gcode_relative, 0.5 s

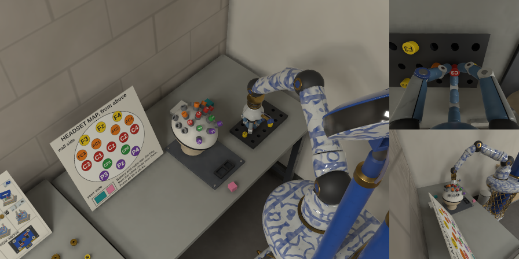R 573 -172 780, 0 -1 -100, 36 93 -1, 14, tips 0 -14 146, 14 8 146, -13 8 146. Base. Camera -247 762 2331, 49 -37 -79, -61 -79 -1

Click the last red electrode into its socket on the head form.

G91 G1 X-17.0 Y32.3 Z74.3 A0.0 B0.0 C0.0 S0.2
M100 (thumb) 0.0 1.2 -1.1
M100 (index) -2.2 -1.1 -1.3
M100 (middle) 1.1 -0.9 -1.2
